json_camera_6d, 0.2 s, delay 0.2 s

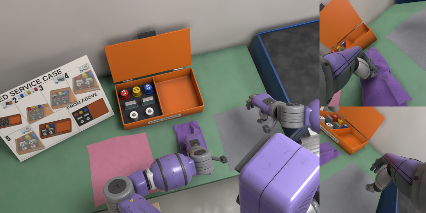R 360 26 1249, 2 40 92, -42 -83 37, 47, tips 15 16 124, 24 78 125, 7 78 125, -10 40 66. L 142 170 1327, 3 42 91, 19 89 -41, 0, tips 14 -38 124, 22 -48 125, 4 -50 125, -13 -49 122. Base. Camera 1300, -3 -41 -91
{"right": {"position": [0.360, 0.026, 1.249], "rotation": [-0.910, 0.386, -0.153, -0.415, -0.830, 0.372], "gripper": 0.047, "thumb": [0.015, 0.016, 0.124], "index": [0.024, 0.078, 0.125], "middle": [0.007, 0.078, 0.125], "ring": [-0.010, 0.040, 0.066]}, "left": {"position": [0.142, 0.170, 1.327], "rotation": [0.981, -0.185, 0.052, 0.189, 0.891, -0.413], "gripper": 0.000, "thumb": [0.014, -0.038, 0.124], "index": [0.022, -0.048, 0.125], "middle": [0.004, -0.050, 0.125], "ring": [-0.013, -0.049, 0.122]}, "base": [0.000, 0.000, 0.000]}

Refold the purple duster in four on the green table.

{"right": {"position": [0.360, 0.026, 1.249], "rotation": [-0.910, 0.386, -0.153, -0.415, -0.830, 0.372], "gripper": 0.047, "thumb": [0.015, 0.016, 0.124], "index": [0.024, 0.078, 0.125], "middle": [0.007, 0.078, 0.125], "ring": [-0.010, 0.040, 0.066]}, "left": {"position": [0.142, 0.170, 1.327], "rotation": [0.981, -0.185, 0.052, 0.190, 0.891, -0.413], "gripper": 0.059, "thumb": [0.015, -0.009, 0.124], "index": [0.021, -0.084, 0.125], "middle": [0.004, -0.083, 0.125], "ring": [-0.012, -0.082, 0.122]}, "base": [0.000, 0.000, 0.000]}
